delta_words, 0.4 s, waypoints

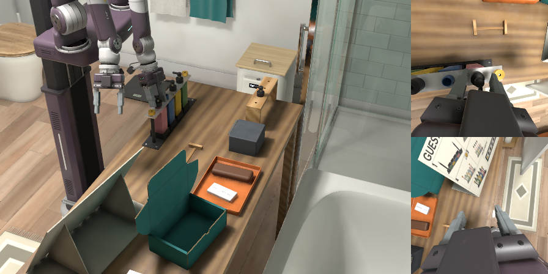R -331 1051 1540, -3 83 -55, -100 0 7, 69. L -187 1163 1764, 21 93 -30, -61 -12 -79, 50. Base. Camera 2145, 0 60 80, 100 0 0

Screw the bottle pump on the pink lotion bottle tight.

R right 0 tipaway 0 L right 2 tipaway 4 ccw 4 tipleft 7 B500501500
